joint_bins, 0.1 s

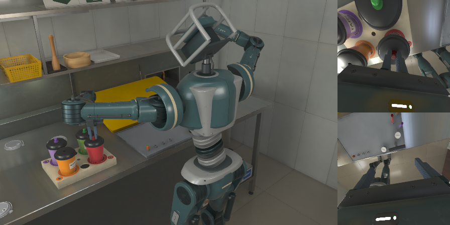R joints 130 62 -100 98 -67 113 -141, 401 -337 435, 0 0 -100, 0 -100 0, 110. L joints 104 67 -115 105 92 -77 7, 434 352 169, 0 0 -100, -49 -87 0, 13. Torso joints 491. Base. Camera -814 840 902, 72 -55 -43, -61 -79 -2

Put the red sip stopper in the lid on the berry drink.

128 128 128 128 128 128 128 255 127 128 128 128 127 129 129 20 128 128 128 128
